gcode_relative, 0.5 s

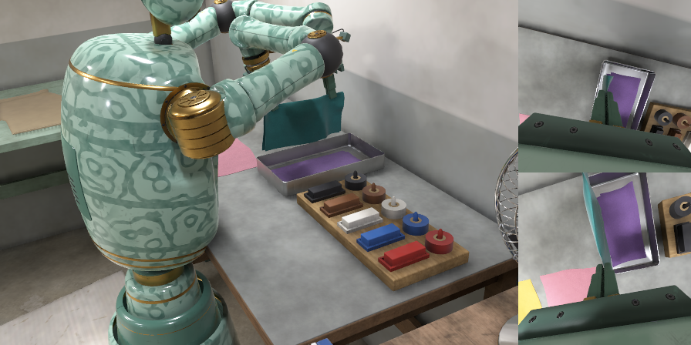R 398 132 190, 26 0 -96, -1 -100 0, 2. L 579 131 186, 18 0 -98, -1 -100 0, 2. Base. Camera -165 -1119 689, 34 83 -45, 91 -41 -8

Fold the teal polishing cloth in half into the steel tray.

T1 G91 G1 X0.0 Y0.0 Z0.0 A0.0 B0.0 C0.0 S1.2
T2 G91 G1 X0.0 Y0.0 Z0.0 A0.0 B0.0 C0.0 S1.1
M100 (base) 0.1 -9.2 0.0
